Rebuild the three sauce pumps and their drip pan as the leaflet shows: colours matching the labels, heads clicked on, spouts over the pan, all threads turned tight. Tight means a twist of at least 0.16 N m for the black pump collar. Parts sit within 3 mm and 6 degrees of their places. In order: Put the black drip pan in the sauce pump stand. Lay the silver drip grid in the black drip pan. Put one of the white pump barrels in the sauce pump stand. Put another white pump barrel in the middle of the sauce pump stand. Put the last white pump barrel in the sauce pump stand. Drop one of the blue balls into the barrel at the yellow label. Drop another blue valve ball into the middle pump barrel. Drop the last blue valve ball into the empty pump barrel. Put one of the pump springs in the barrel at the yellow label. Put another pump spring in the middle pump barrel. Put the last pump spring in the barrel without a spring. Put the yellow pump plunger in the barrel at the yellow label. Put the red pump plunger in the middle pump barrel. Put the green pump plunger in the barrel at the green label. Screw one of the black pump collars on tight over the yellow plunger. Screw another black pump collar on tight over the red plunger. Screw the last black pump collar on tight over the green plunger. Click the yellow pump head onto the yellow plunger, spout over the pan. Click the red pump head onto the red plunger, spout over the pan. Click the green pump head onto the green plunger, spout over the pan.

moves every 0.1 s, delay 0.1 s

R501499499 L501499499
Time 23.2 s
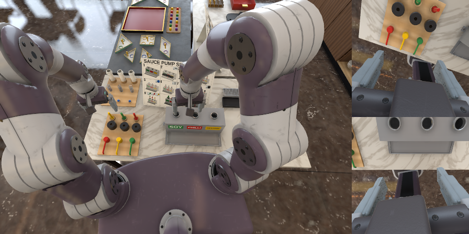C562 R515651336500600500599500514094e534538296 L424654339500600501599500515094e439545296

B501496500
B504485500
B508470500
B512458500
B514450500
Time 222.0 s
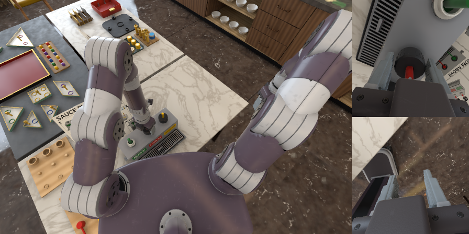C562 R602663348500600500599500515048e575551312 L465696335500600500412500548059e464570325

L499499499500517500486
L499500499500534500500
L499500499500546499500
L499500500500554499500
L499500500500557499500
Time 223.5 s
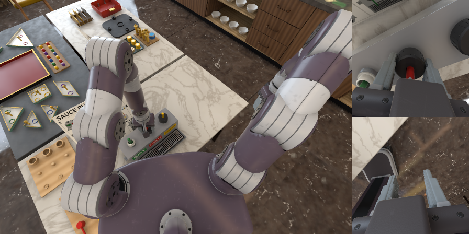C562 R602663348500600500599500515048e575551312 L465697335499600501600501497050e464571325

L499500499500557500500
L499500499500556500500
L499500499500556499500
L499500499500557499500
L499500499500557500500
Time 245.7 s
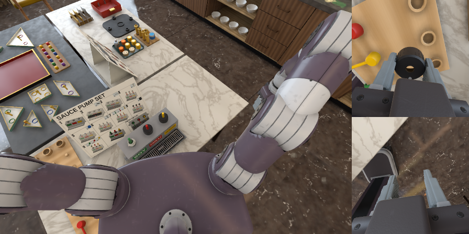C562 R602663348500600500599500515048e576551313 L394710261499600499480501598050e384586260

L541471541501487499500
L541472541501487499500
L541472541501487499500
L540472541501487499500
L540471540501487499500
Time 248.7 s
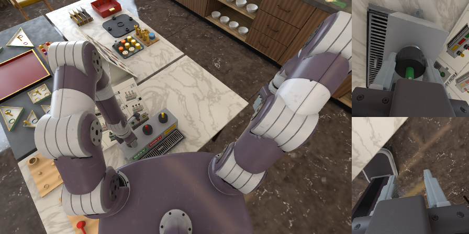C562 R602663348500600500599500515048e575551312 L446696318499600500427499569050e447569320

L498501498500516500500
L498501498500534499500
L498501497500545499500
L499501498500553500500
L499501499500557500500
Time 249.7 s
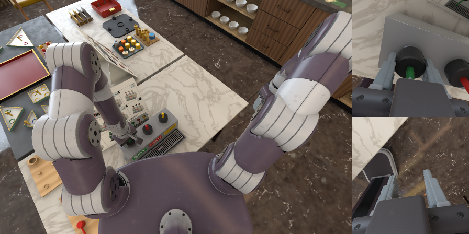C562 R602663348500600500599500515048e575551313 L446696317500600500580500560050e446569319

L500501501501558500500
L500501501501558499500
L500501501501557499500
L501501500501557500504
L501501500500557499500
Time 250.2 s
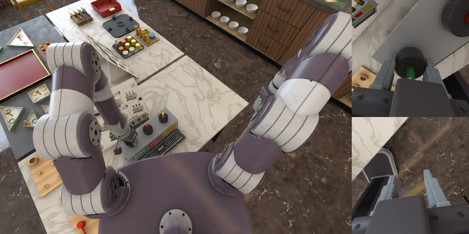C562 R602663348500600500599500515048e576552312 L446696317500600500590500456050e446570320

L501501500500557499500
L502501500500558499500
L502501500500558499500
L502501500500557499500
Re500501500 L502501500500557499500e499502505
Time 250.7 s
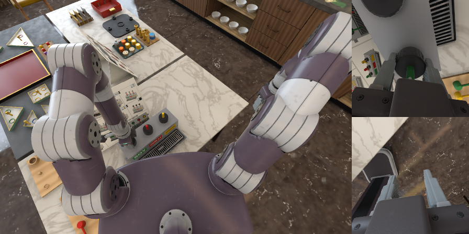C562 R602663348500600500599500515048e576552312 L446696318499600500502500400050e447570319

L502501500500557499500
L502501499499557499500
L502501499499558499500
L502501499499554499500
L502501499500533499500
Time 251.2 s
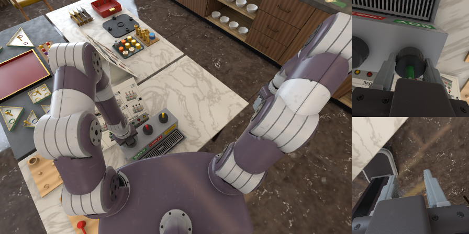C562 R602663348500600500599500515048e576552312 L446697318499600500413499451050e447570320

L501501499500511499500
hold
hold
L500499499500500500500
hold
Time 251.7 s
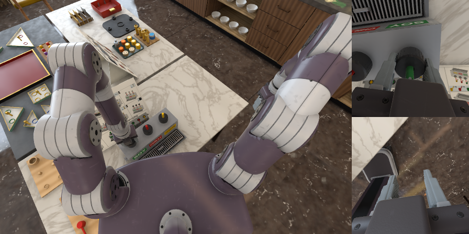C562 R602663348500600500599500515048e575552312 L446697318499600500409499459050e447570320

hold
hold
hold
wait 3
L501500499500485499510
L501500499500467499509
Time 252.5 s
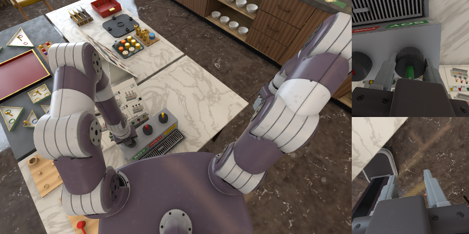C562 R602663348500600500599500515048e575552312 L446697317499600500410499456050e447570320

L501500499500454500500
L500499499500446500500
L500499499500443500500
L499500499500443500500
L499500499500443500500
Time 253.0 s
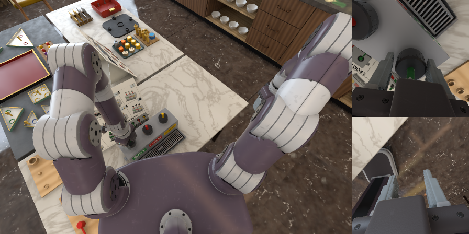C562 R602663348500600500599500515048e575552312 L446697318500600500484500401059e446570320

L499499499500443500500
L500499499500443500500
L500500498499442500500
L499500498499443500500
L499499499500443500500
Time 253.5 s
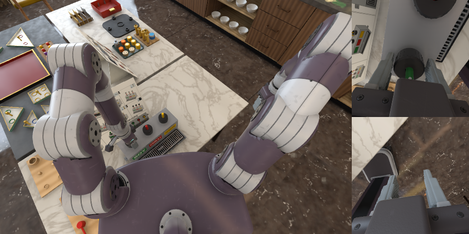C562 R602663348500600500599500515048e575552312 L446697317500600500587500451059e446570320

L500499499500443500500
L500500499500442500500
L499500499500442500500
L499499499500443500500
L499499499500443500500
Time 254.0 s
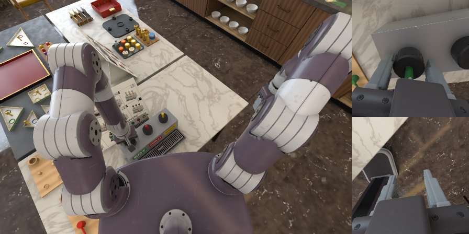C562 R602663348500600500599500515048e575552312 L446697317500600500582500557059e446570320

L499500499500443500500
L499500499500443501500
L500499499500442501500
L500499499500442500500
L499500499500443500500
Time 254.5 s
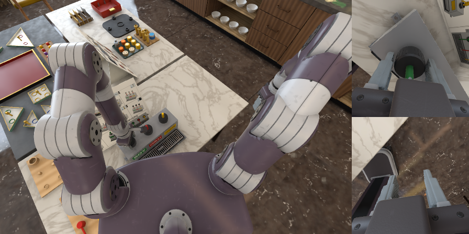C562 R602663348500600500599500515048e575552312 L446697317500600500486500599059e446570320

L499500499501443500500
L499499499501443500500
L499499499500443500500
L499499499500447500500
L500500499500467500500
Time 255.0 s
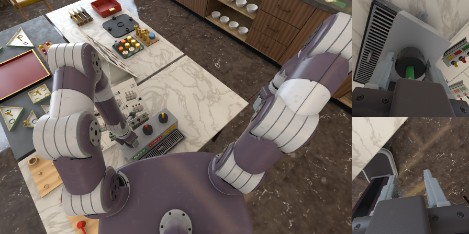C562 R602663348500600500599500515048e575552312 L446697317500600500406500534059e446570320

L500500499500489500500
hold
hold
L499499499500517500486
L499499499500534500500
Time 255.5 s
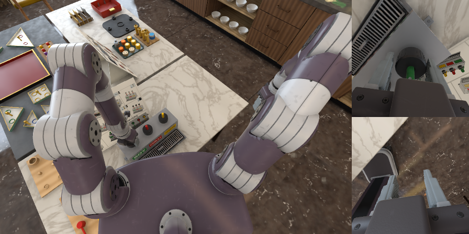C562 R602663348500600500599500515048e575552312 L446697317500600500406500534057e446570320

L500500499500545500500
L500500498500553500500
L500500499500557499500
L500500499500558499500
L500500499500558499500
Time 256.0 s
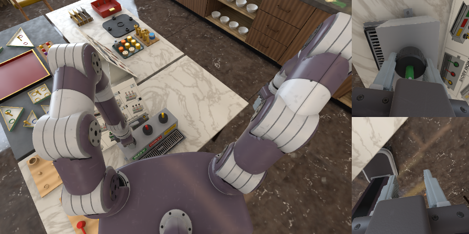C562 R602663348500600500599500515048e575552312 L446697317500600500478500598050e447570320

Re500501500 L500500499500558499500e499501504
L500500500500557499500
L500500500500557499500
L500500500500558499500
L500500500500558499500
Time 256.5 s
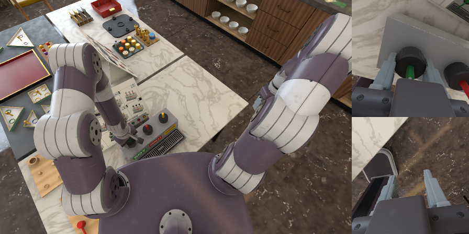C562 R602663348500600500599500515048e575552312 L446697317500600500578500563050e446570320

L500500501500557499500
L500500501501557499500
L501500501501558499500e501501501
L501500501501558499500
L501500501501557499500
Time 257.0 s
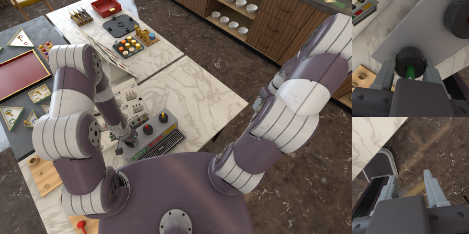C562 R602664348500600500599500515048e576552312 L446698317500600499595500468050e447571320

L502500501500557499500
L502500501500557498500
L502500500500558498500
Re500501500 L502500500500558499500e499501503
L501500500500557499500
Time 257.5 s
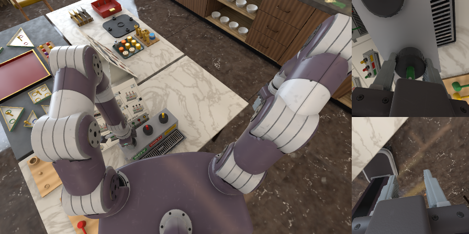C562 R602664348500600500599500515048e576552312 L446698317499600499513499401050e447571319

L501500500500557499500
L501500500500557499500
L501500500500557499500
L501500500500554499500
L501500500500533499500
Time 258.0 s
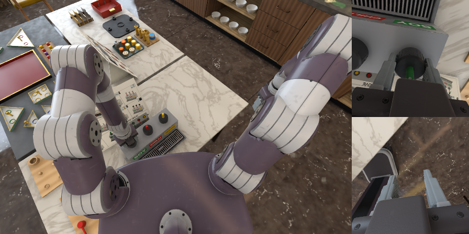C562 R602664348500600500599500515048e576552312 L446698318499600500413499451049e447571320

L501500500500511499500
hold
hold
L500499499500500500500
hold
hold
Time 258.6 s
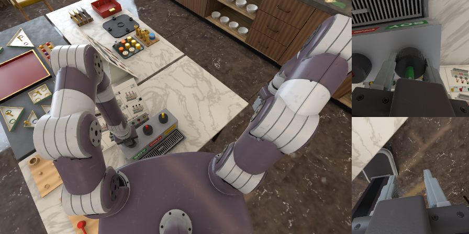C562 R602664348500600500599500515048e575552312 L446698317499600500408499460049e447571320

hold
L500499499500500500500
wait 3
L500500499500483499510
L501500499500466499500
L501500500500454500500
L500499500500446500500
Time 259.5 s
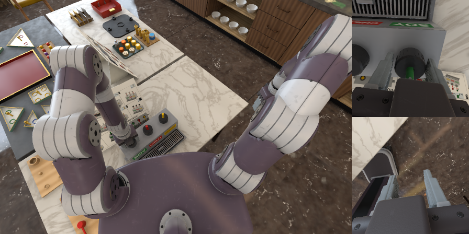C562 R602664348500600500599500515048e575552312 L446698317500600500421500438059e446572320

L499499499500443500500
L499500499500443500500
L500500499500442500500
L500499499500442500500
L499499499500443500500
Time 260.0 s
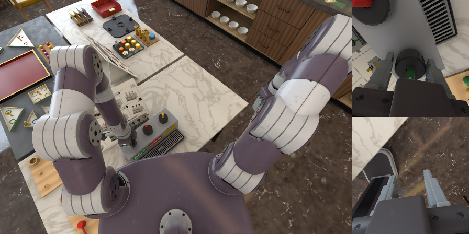C562 R602664348500600500599500515048e575552312 L446698317500600500529500404059e446571320

L499500499499443500500
L499500499499443500500
L499499499500443500500
L500499499500443500500
L500500499500443500500
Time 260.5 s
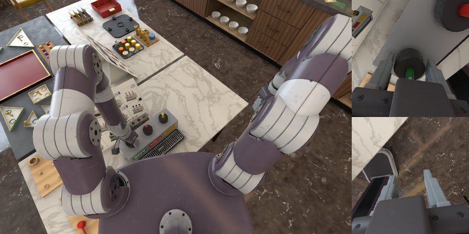C562 R602664348500600500599500515048e575552312 L446698318500600500596500472059e446572320

L499500499500442500500
L499499499500442500500
L499499499500443500500
L500500499500443500500
L500500498500443500500
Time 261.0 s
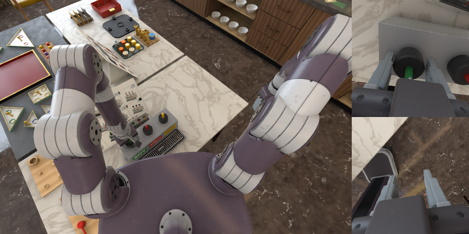C562 R602664348500600500599500515048e575552312 L446698318500600500568500574059e446571320

L499499498500442500500
L499499499500442500500
L499500499500443500500
L499500499500443500500
L499499499500443500500
